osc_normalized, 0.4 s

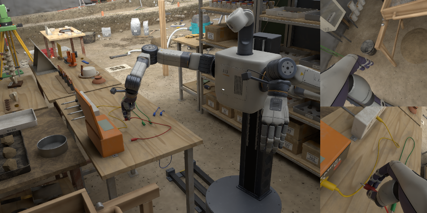R 513 -393 872, 11 19 -97, -19 -96 -21, 8, tips 15 35 124, 23 57 125, 7 57 124, -10 42 56, -22 41 51. L 481 413 1074, -8 -14 -99, -83 -53 14, 96, tips 15 12 123, 21 -106 124, 4 -106 125, -13 -107 122, -28 -104 102. Base. Camera 1257 889 1600, -55 -73 -42, -78 63 -7

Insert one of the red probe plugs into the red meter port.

[-0.008, -0.076, -0.103, 0.052, -0.012, 0.018, 1.00, 0.000, 0.000, 0.000, 0.000, 0.000, 0.000, 0.000, 0.000, 0.000, 0.000, 0.000, 0.000, 0.000, 0.000, 0.000, 0.000, 0.000, 0.000, 0.000, 0.000, 0.000, -1.00, 0.000, 0.000, 0.000, 0.000, 0.000, 0.000, 0.000, 0.000, 0.000, 0.000, 0.000, 0.000, 0.000, 0.000, 0.000, 0.000, 0.000, 0.000]
